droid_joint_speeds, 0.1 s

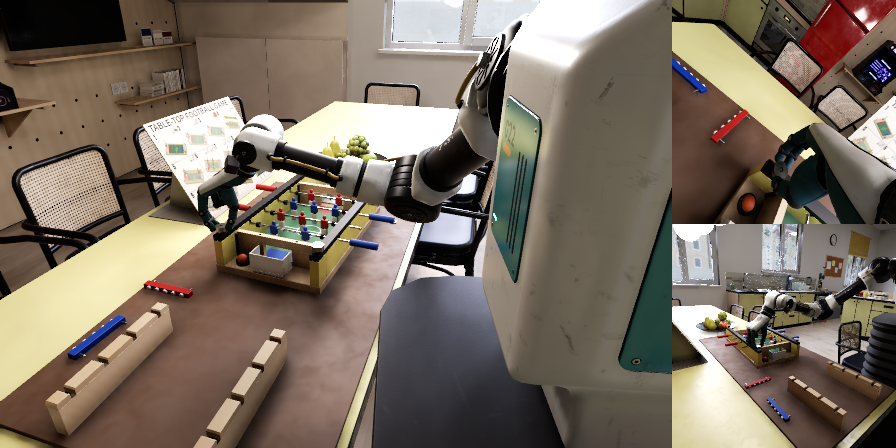R joints 19 45 87 42 -67 4, 518 -510 867, 0 1 -100, 99 -11 0, 17, tips 15 29 123, 24 61 125, 6 61 125, -10 42 57, -22 41 52. Torso joints 335. Base. Camera 166 289 1286, 11 -89 -45, -99 -13 0

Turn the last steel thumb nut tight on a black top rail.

[0.20, -0.53, -0.03, -1.43, -0.59, 1.50, 0.97, 0.000, 0.000, 0.000, 0.000, 0.000, 0.000, 0.000, 0.000, 0.000, -0.003, 0.012, -0.009, -0.005, 0.013, -0.013, 0.000, 0.000, 0.000, 0.00]
